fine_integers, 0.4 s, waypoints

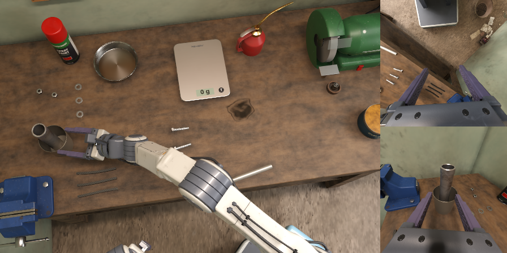R 1009 -83 122, 84 40 -38, 43 -91 -1, 59. L 623 43 235, 0 0 -100, 0 100 0, 80. Camera 542 -64 1210, 18 -24 -95, -80 -60 0
100917,-8279,12246,-23625,-5195,-15820,5866,62253,4275,23502,5,-31404,-1,8000

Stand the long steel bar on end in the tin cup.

90229,-11942,13045,-24753,-7604,-11664,5547,62253,4286,23517,4,-31415,-4,8000
